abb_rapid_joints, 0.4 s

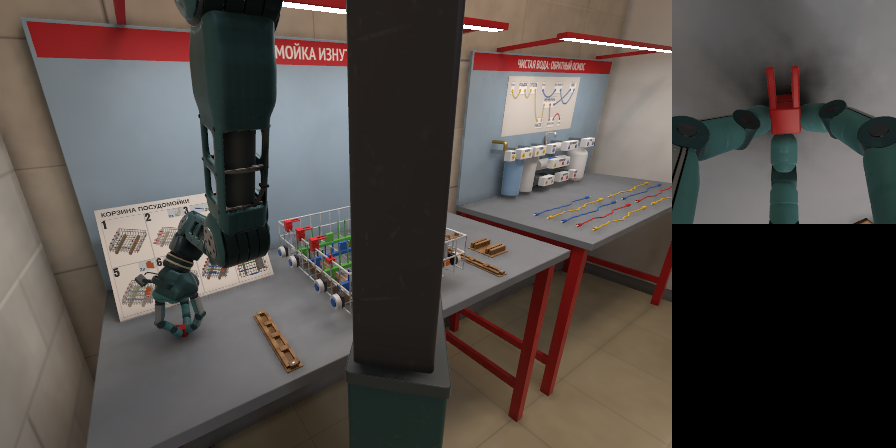R joints 39 9 76 39 -93 79, 383 -152 22, 0 0 -100, -47 -88 0, 13, tips 0 -17 152, 17 10 153, -7 4 148. Torso joints 828. Base. Camera -130 386 505, 23 -91 -34, -97 -23 -4
MoveAbsJ [38.6,8.9,75.9,39.4,-92.8,78.7], vmax, fine, tool0;
g_MoveTo 12.9;
Set_thumb [0.0,-16.9,152.1];
Set_index [16.6,9.6,152.7];
Set_middle [-7.1,4.1,147.7];
Set_torso [828.5];
Set_base [0.0,0.0,0.0];

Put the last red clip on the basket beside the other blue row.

MoveAbsJ [38.6,8.7,78.1,39.5,-94.3,79.9], vmax, fine, tool0;
g_MoveTo 0.0;
Set_thumb [0.0,-5.3,147.0];
Set_index [2.1,0.9,145.2];
Set_middle [-3.1,2.1,145.7];
